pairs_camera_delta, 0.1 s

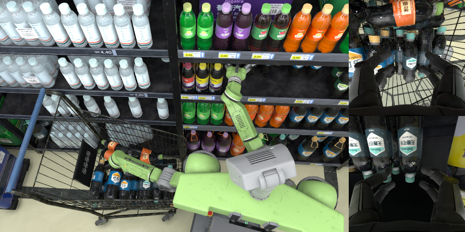R 322 -292 1494, 25 -81 52, -97 -19 17, 61, tips 18 -38 146, 18 39 146, -18 37 146, -18 -37 146. L -217 330 1791, 31 41 85, 95 -8 -31, 71, tips 18 47 147, 18 -41 147, -18 -40 146, -18 40 147. Base. Camera 2432, -5 -46 -88

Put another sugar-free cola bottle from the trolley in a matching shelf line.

R: position x=+13 y=+51 z=-27 rotation rx=+0.4 ry=+0.0 rz=+0.0 grip=-1 thumb thumb_x=+0 thumb_y=+0 thumb_z=+0 index index_x=+0 index_y=-1 index_z=+0 middle middle_x=+0 middle_y=+0 middle_z=+0 ring ring_x=+0 ring_y=-1 ring_z=+0 | L: position x=+2 y=+10 z=+13 rotation rx=-2.3 ry=+0.7 rz=+0.1 grip=+1 thumb thumb_x=+0 thumb_y=-2 thumb_z=+0 index index_x=+0 index_y=-4 index_z=+0 middle middle_x=+0 middle_y=-4 middle_z=+0 ring ring_x=+0 ring_y=+4 ring_z=+0 | base forward=+0 left=+0 turn_left=+0.0
